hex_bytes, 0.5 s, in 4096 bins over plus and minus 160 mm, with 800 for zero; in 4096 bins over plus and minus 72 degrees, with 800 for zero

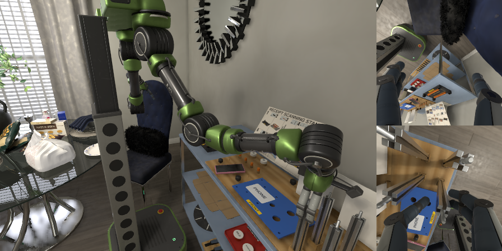R 331 404 399, 0 100 0, -75 0 -66, 37, tips 0 -28 146, 12 26 146, -12 26 147. L -350 328 1543, 28 94 -18, 56 0 83, 126, tips 0 75 145, 12 -74 147, -12 -74 147. Base. Camera 582, -1 34 94, 100 2 0

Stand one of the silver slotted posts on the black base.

7FD806800800800800CB08008458058007BB7FF8007BB7FF800800800800800800000800800800800800800800800800800800800
